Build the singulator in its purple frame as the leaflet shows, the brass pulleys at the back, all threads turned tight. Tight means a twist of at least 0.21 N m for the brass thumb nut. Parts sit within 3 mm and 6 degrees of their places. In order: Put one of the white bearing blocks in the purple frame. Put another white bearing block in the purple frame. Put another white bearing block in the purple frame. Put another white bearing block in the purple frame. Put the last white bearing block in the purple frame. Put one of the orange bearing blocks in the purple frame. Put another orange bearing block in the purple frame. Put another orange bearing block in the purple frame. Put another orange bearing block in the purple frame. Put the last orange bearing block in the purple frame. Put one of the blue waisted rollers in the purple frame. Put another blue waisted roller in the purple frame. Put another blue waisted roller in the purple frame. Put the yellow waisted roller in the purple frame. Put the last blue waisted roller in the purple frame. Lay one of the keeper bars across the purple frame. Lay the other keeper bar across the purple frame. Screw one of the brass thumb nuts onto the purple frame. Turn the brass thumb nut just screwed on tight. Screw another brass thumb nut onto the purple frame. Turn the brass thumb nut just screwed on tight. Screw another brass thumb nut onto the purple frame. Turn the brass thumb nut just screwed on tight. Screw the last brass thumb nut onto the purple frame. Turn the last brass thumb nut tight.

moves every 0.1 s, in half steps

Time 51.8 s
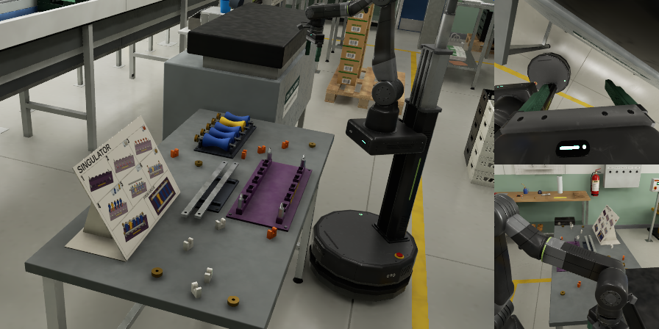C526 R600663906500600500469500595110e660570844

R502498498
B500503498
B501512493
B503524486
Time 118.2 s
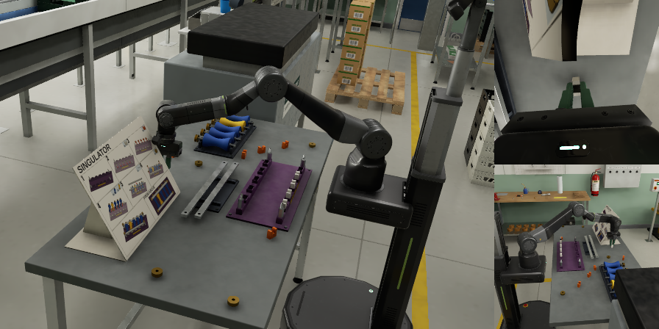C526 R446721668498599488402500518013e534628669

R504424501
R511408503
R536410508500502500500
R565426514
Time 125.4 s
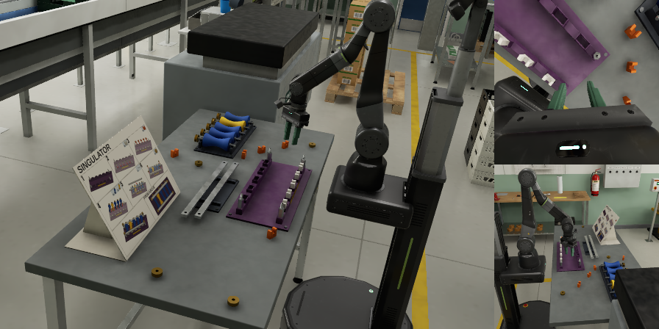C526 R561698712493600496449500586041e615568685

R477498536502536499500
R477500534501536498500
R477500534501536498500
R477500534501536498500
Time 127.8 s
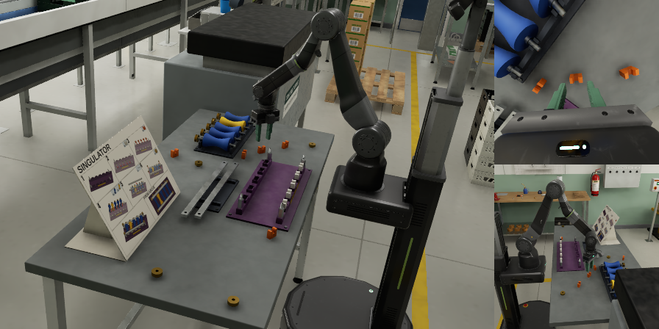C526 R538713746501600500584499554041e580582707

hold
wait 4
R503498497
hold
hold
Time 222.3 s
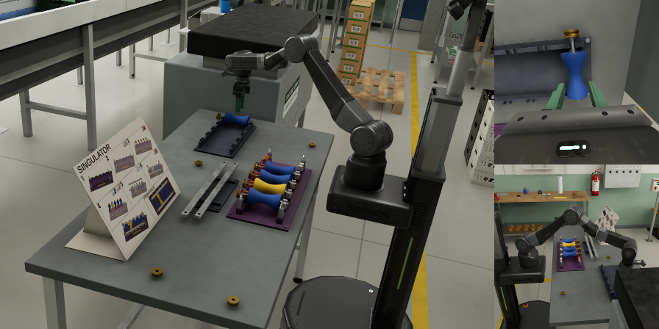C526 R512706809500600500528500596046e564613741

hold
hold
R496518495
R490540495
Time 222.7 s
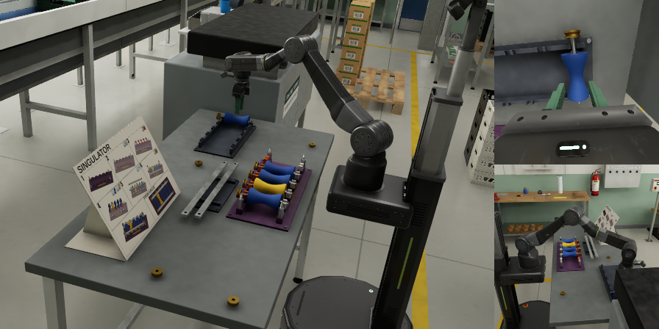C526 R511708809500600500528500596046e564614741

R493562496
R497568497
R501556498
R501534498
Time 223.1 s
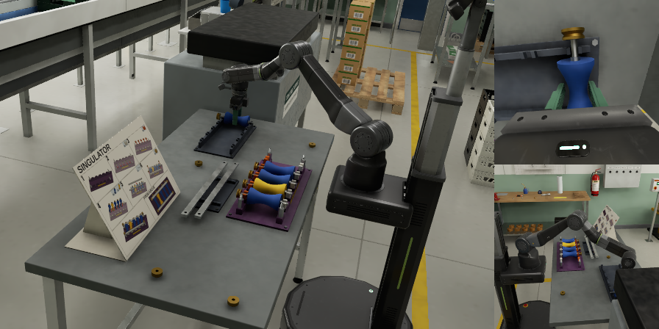C526 R510723809500600500528500596046e560621743

R501512498
R501502498
hold
R501498498500500500460
R501498498500500500460
R501498498500500500460
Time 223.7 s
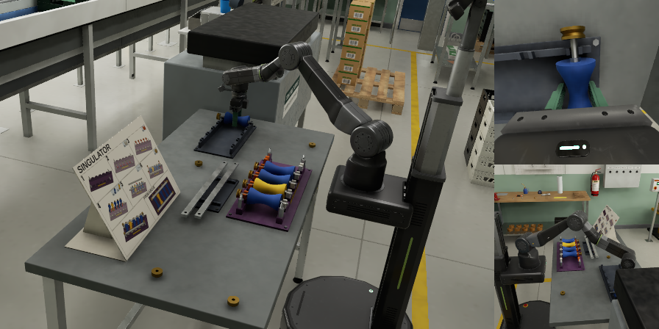C526 R510724809500600500528500596046e560622743

hold
R501496498500500500460
hold
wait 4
R501476496
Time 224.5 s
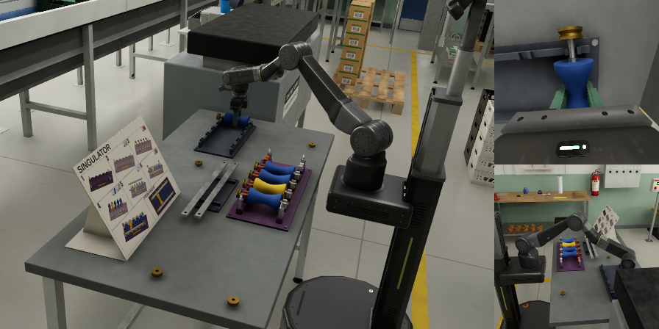C526 R510724809500600500528500596035e560622743

R501450496
R500418494
R503398491
R517408466
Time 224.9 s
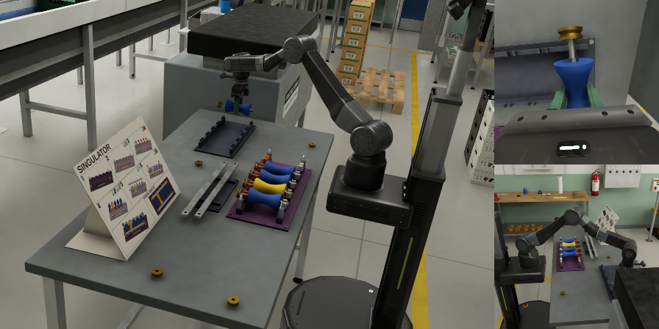C526 R511706807500600500528500596035e563614740

R533432434
R543460412
R546482403
R548494400
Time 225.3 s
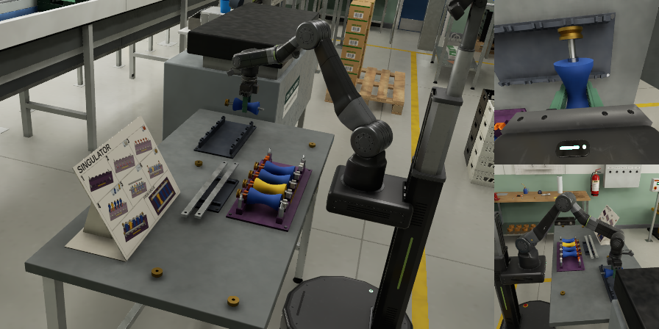C526 R520699788500600500528500596035e572597728

R550496400
R549496398
R547496398
R548496400
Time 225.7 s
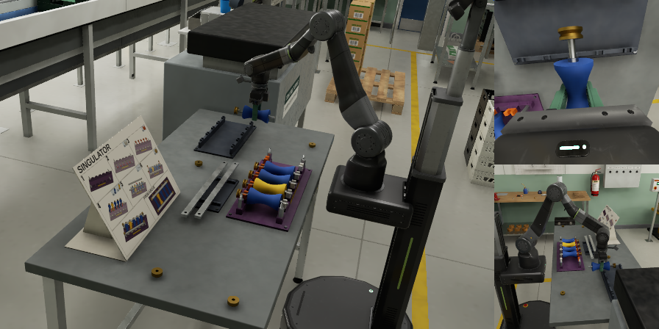C526 R531699766500600500528500596035e581585715

R550496400
R550496400
R550498400
R548498400
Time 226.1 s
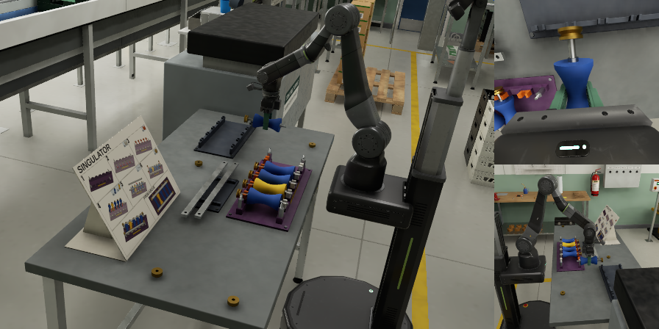C526 R541699744500600500528500596035e590576702

R548496400
R550496400
R550496400
R548498402
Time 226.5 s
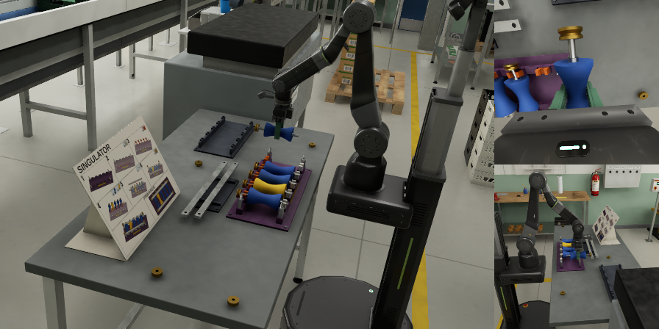C526 R552699722500600500528500596035e602571691

R548498402
R546500403
R546504407
R533512430
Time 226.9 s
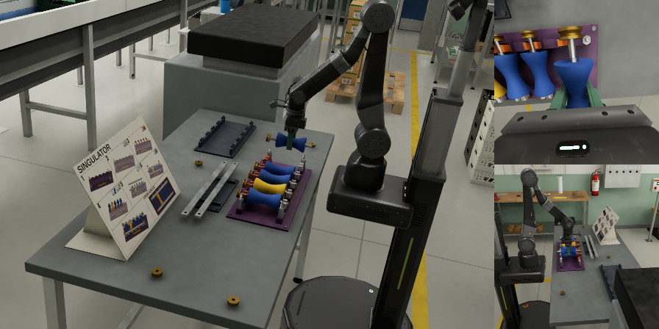C526 R561700703500600501528499596035e614568682

R520516456
R508510479
hold
R500498500
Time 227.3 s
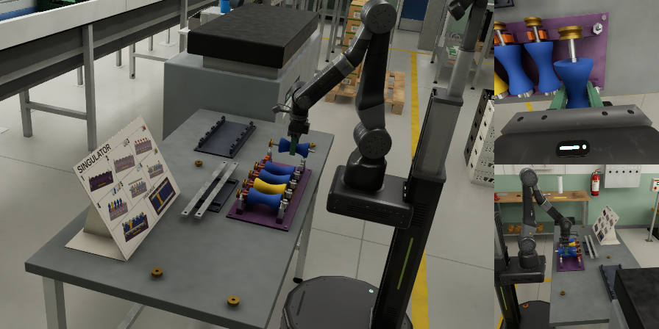C526 R564702697500600500528500596035e614568681

hold
hold
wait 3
R499500502
hold
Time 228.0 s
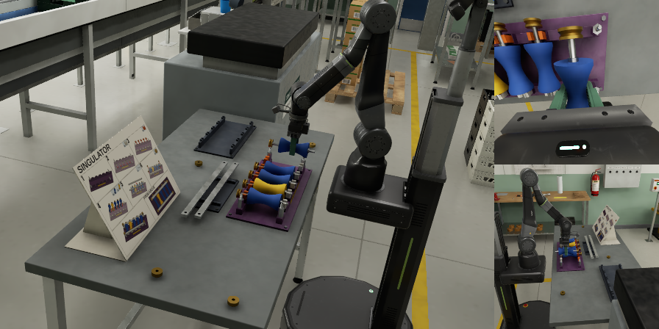C526 R564703698500600500528500596035e614568681

hold
hold
hold
R502498499
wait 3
R487510504
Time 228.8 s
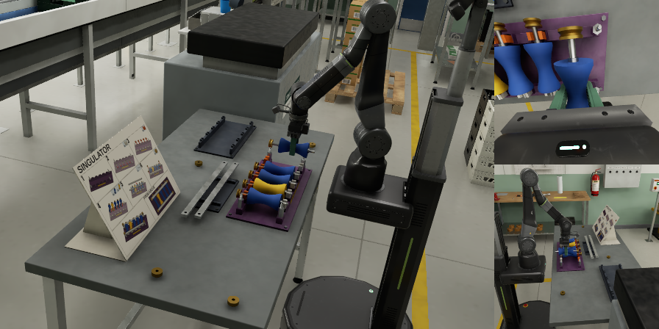C526 R564703698500600500528500596035e614568681

R473526508
R467548510
R472560510
R483552507
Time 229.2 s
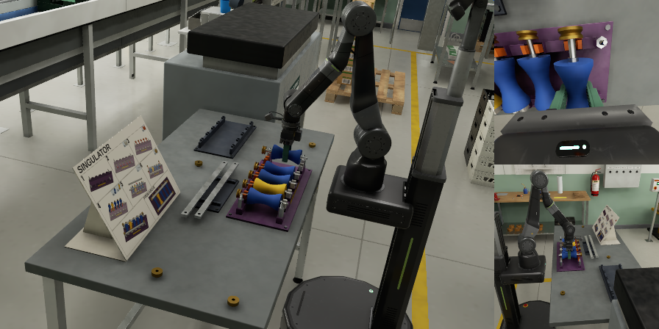C526 R558713699500600500528500596035e596572682

R496536501
R502524499
R502520499
R502510499
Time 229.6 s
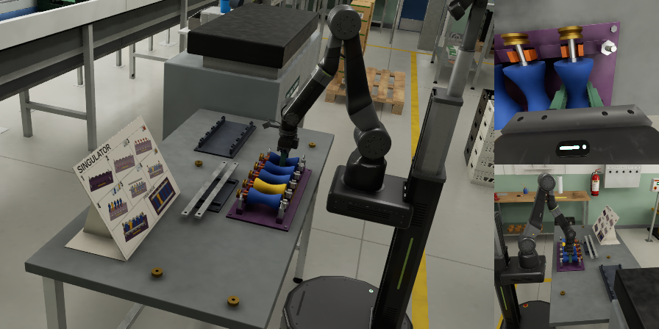C526 R557720700500600500528500596035e587576683

R502500499502500499500
hold
hold
R502498501
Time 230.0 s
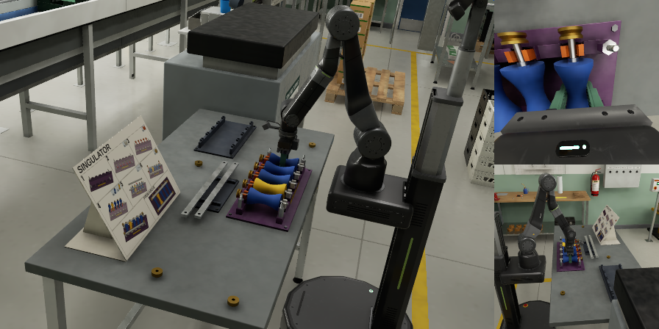C526 R557720700501600501528499596035e587576682

hold
hold
hold
R500500500500500500510
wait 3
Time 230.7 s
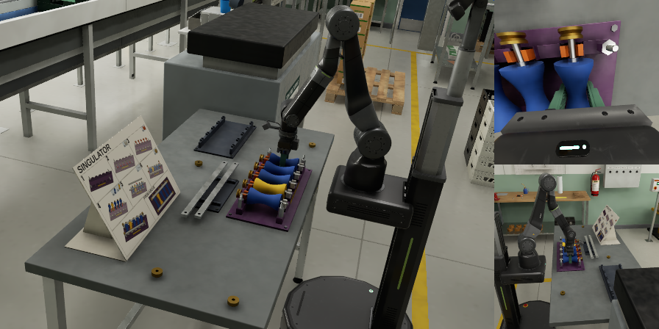C526 R557720700500600501528499596045e586576682

hold
hold
R502488499
R502468499
R502442499500504500500
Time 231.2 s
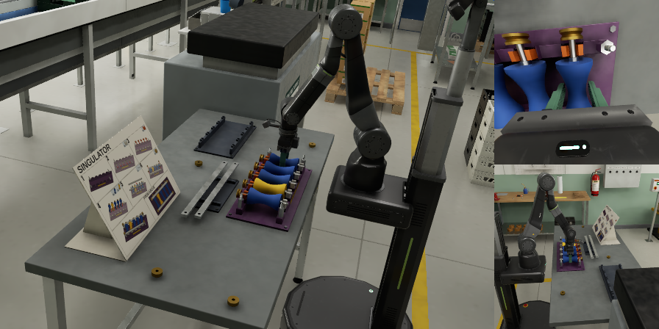C526 R557717700501600501528499596045e590574682

R502422499500512500500
R499418498500520500486
R492430494500530500500
R480446489500536500500
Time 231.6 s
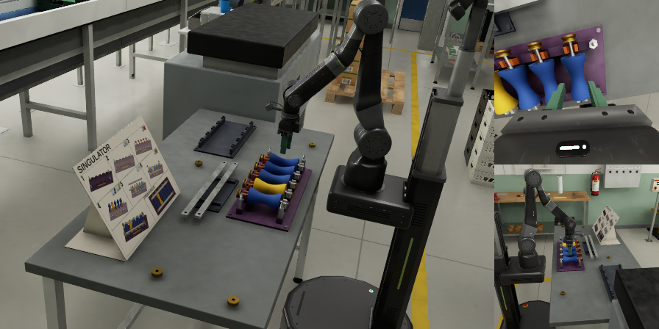C526 R556701699500600501542499591045e609569681

R468458482500538500500
R459468475500536500500
R454478472500536500500
R450486471500536500500
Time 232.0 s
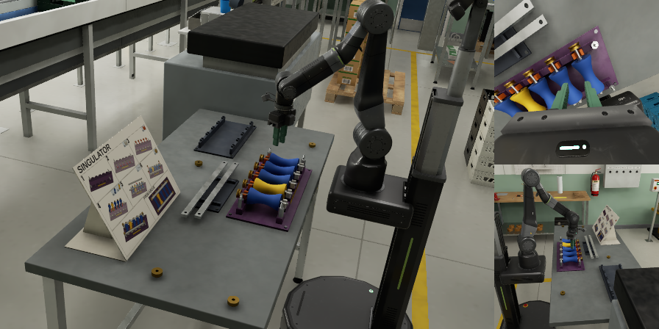C526 R549693695500600501563499578031e611568680

R449494469498536501500
R449498469498538501500
R449498469500538500500
R449500469500536500500
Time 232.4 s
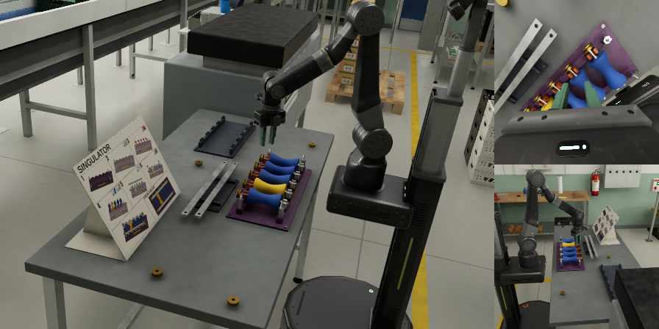C526 R536692687501600501585499553031e602570678

R449500469501536502500
R449500469501536502500
R450500471498536501500
R450498471498536501500
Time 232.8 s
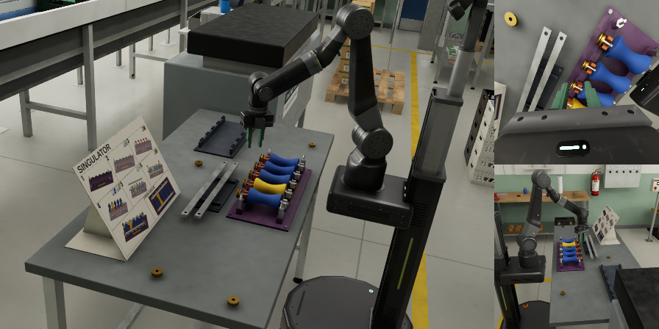C526 R524692680501600500596499527031e594573675

R449498469501538502500
R451500469501538502500
R449500469500536500500
R450498471500536500500
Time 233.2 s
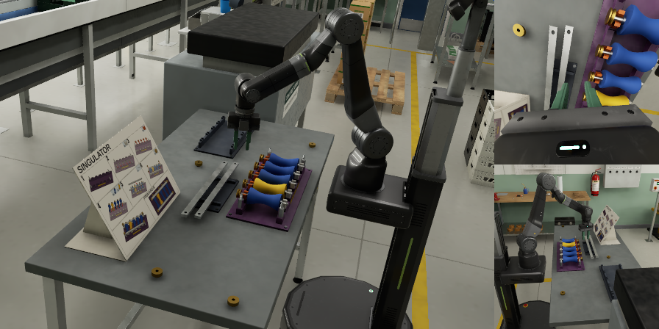C526 R514692674500600501600500502031e585577671

R450500471499536502500
R457500475499530502500
R467498481500522500500
R480498487500514500500
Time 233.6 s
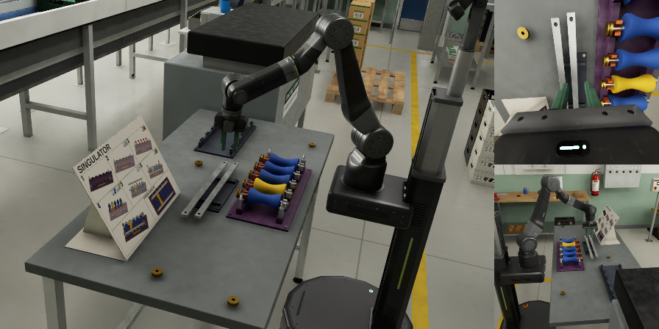C526 R502692667501600501597499476031e578581669

hold
R502498499
hold
hold
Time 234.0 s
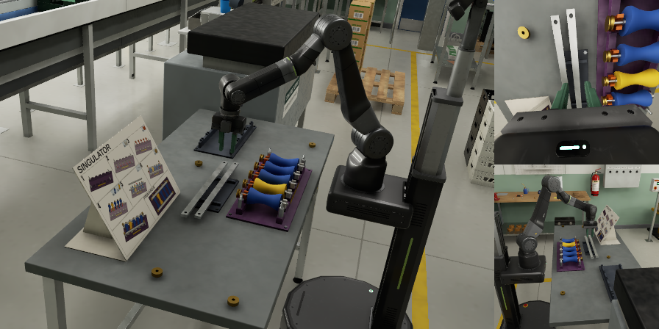C526 R501692666501600500596500473031e578581668

hold
hold
hold
R505498503
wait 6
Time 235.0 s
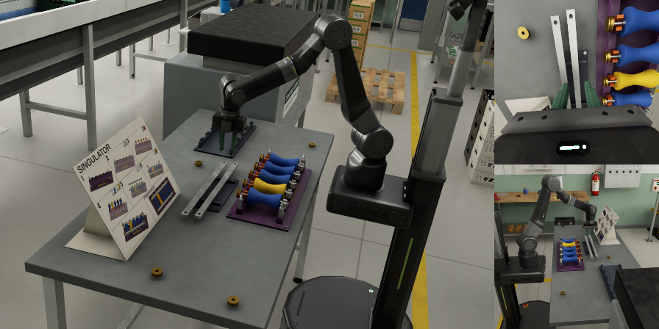C526 R502692667500600500596500474031e578581668

R501518496
R497542490
R495572485500502500500
R494590481
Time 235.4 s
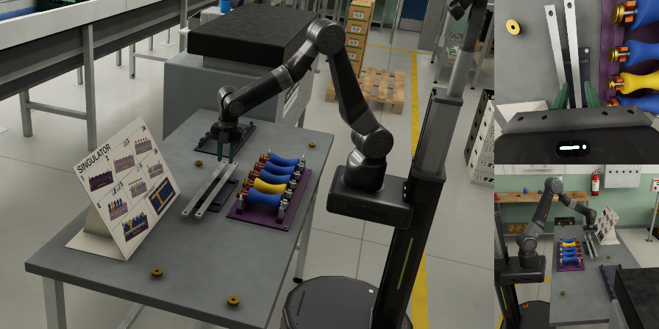C526 R501705664501600501596499473031e572585666

R495592483
R497582488499500502500
R501560496
R502536499
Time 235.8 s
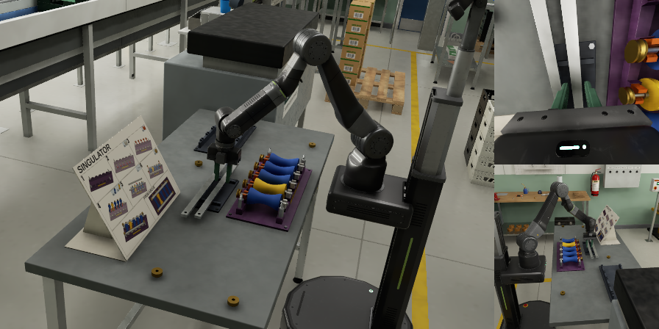C526 R500721662500600500596500473031e562593662

R502514501
hold
hold
R502498501500500500469
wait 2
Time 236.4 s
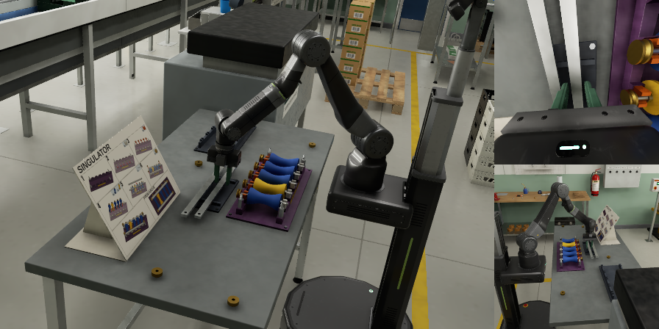C526 R500722662500600500596500473031e561594662

hold
hold
hold
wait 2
R502480501
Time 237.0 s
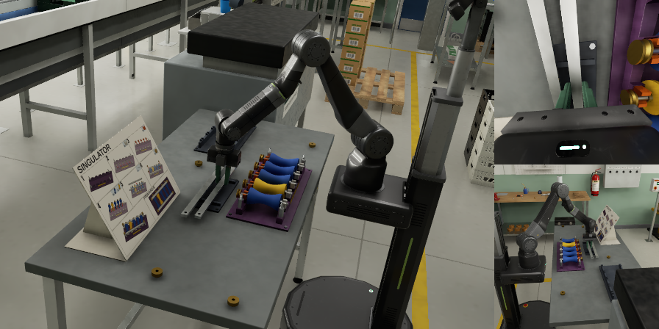C526 R500722662500600500596500473021e561594662

R502456501
R502428501
R509410502
R535420506
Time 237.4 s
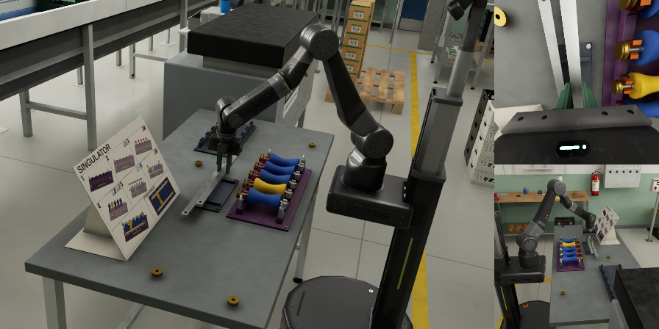C526 R500711662500600500596500473021e569587664

R567444509
R589472513
R600490514
R603498516
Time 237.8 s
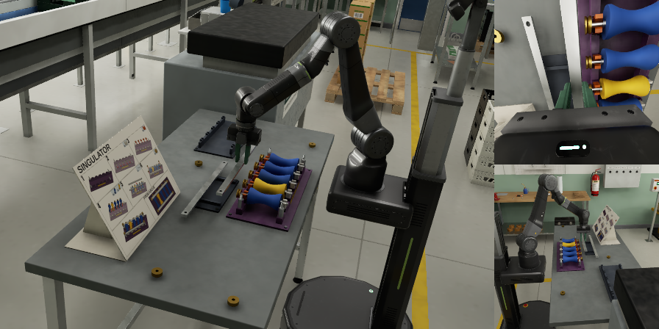C526 R515701664500600500596500473021e585578667

R603498516
R603498516
R602498514
R602498514
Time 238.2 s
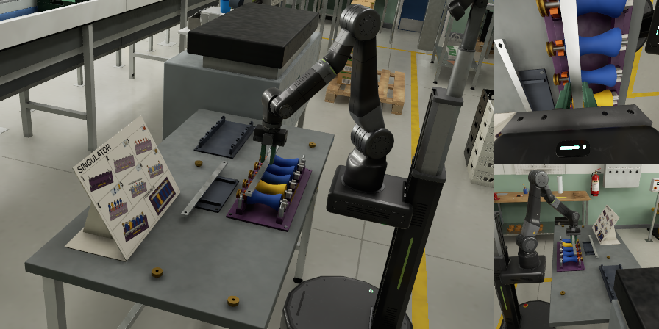C526 R538701667500600500596500473021e600571671

R596500515
R574500511
R550498508
R524498503
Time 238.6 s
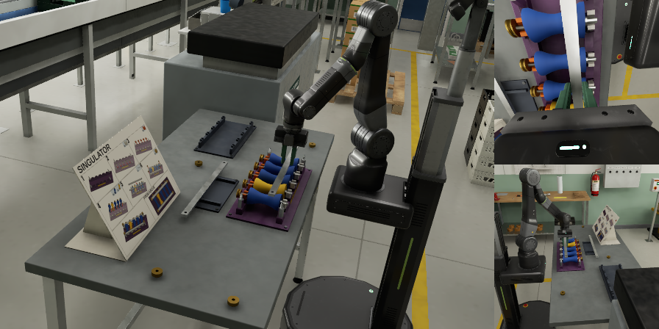C526 R556701670500600500596500473021e612568674

hold
hold
R500498500
hold
hold
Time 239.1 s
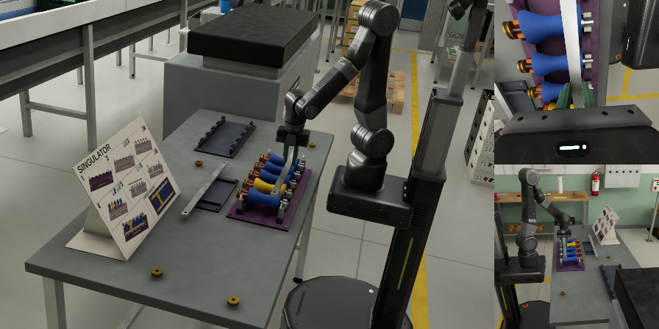C526 R558701670500600500596500473021e613568674

hold
hold
R500500500
hold
R500498500
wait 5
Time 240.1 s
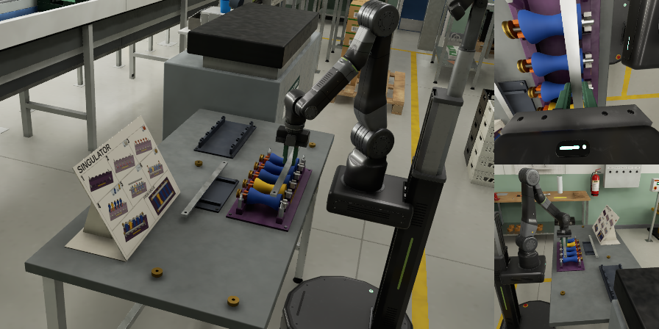C526 R558701670500600500596500473021e613568674

R517502495
R535508490498502501500
R537518491
R529526492498500501500
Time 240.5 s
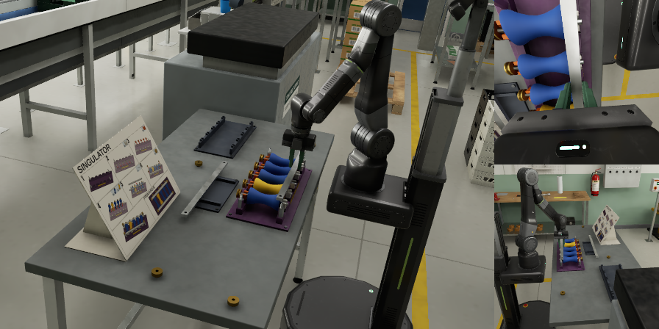C526 R563704668500600500596500472021e614568674

R515528495
R504528501
R501526502
R501522502
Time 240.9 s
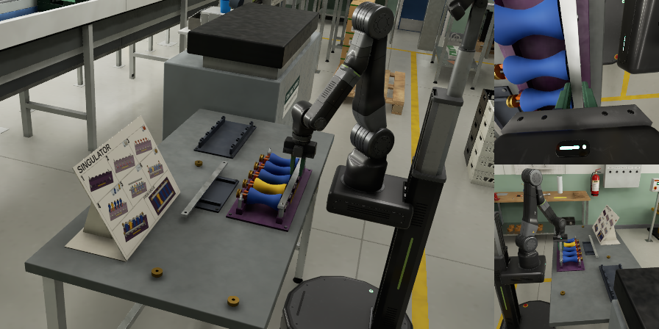C526 R565711668500600499596500472021e608569670

hold
R502502501
hold
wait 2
R501500502500500500510
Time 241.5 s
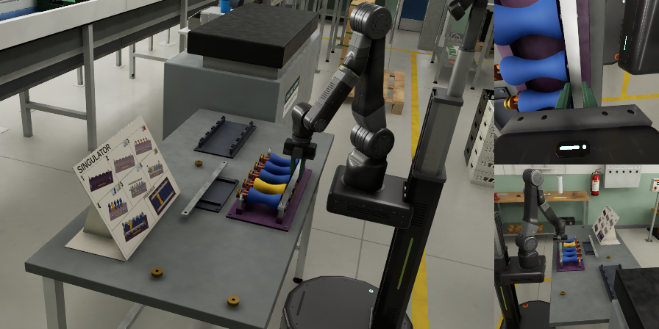C526 R565712668500600499596500472021e606570669

R501500502500500500507
hold
hold
R500490500
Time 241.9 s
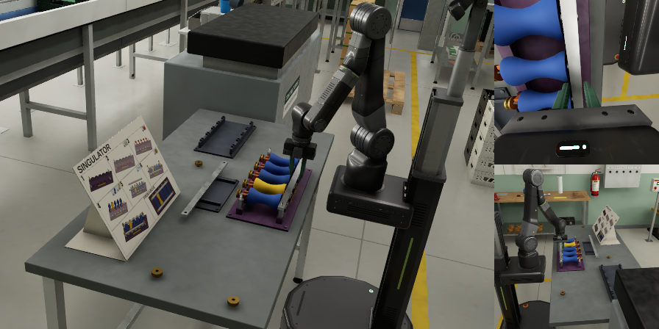C526 R565712668500600499596500472028e606570669

R500472500
R496448501500500500503
R485424500
R461424501
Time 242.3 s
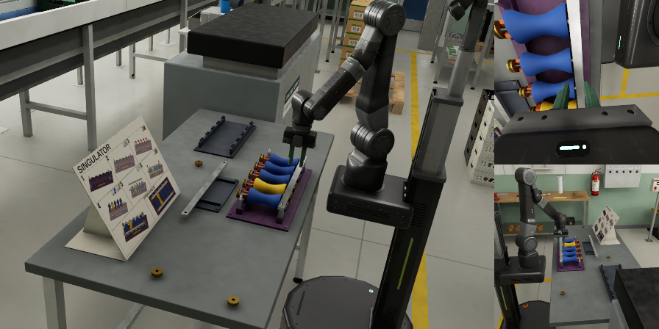C526 R563699668499600499596500472028e618567675

R432442501
R408466500
R398484499
R396496500
